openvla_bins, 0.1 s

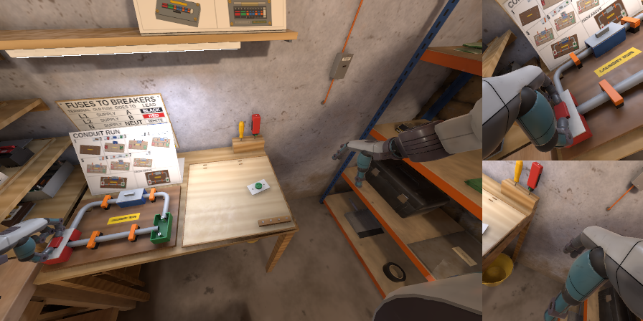R 416 32 629, 0 71 71, -14 -70 70, 119, tips 21 -14 152, 30 130 154, 6 130 155. L -649 291 563, 0 71 70, 19 69 -70, 17, tips 24 -32 133, 26 -83 135, 9 -56 79. Base. Head -8 45. Camera 1529, 0 -71 -71

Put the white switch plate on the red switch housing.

128 128 128 128 128 128 255 128 128 128 128 128 128 128 128 128 128 128 128 128 128 128 36 128 130 128 128 126 128 128 128 128 128 128 128 128 128
